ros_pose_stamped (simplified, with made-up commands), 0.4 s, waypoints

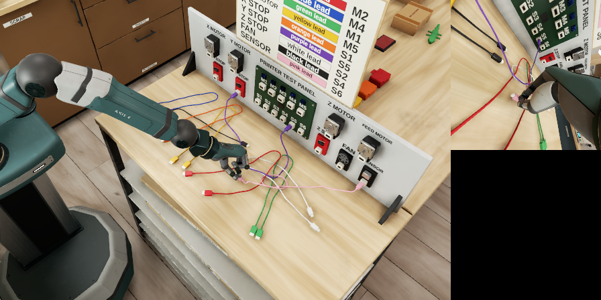R 548 522 27, 36 -3 -93, 35 93 11, 0, tips 14 39 124, 18 49 125, 6 44 68. Base. Camera 1023 33 1009, -45 42 -78, 69 73 -1
pose: {position: {x: 0.5484, y: 0.5224, z: 0.0274}, orientation: {x: 0.187, y: 0.965, z: 0.020, w: 0.181}}
gripper: {position: 0.0000}
thumb: {thumb_x: 0.0141, thumb_y: 0.0386, thumb_z: 0.1238}
index: {index_x: 0.0183, index_y: 0.0495, index_z: 0.1251}
middle: {middle_x: 0.0064, middle_y: 0.0437, middle_z: 0.0684}
base: {forward: 0.0000, left: 0.0000, turn_left: 0.000}

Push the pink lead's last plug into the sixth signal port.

pose: {position: {x: 0.5488, y: 0.5274, z: 0.0263}, orientation: {x: 0.187, y: 0.965, z: 0.019, w: 0.181}}
thumb: {thumb_x: 0.0142, thumb_y: 0.0422, thumb_z: 0.1221}
index: {index_x: 0.0178, index_y: 0.0508, index_z: 0.1250}
middle: {middle_x: 0.0064, middle_y: 0.0435, middle_z: 0.0684}
base: {forward: -0.0001, left: 0.0000, turn_left: 0.001}
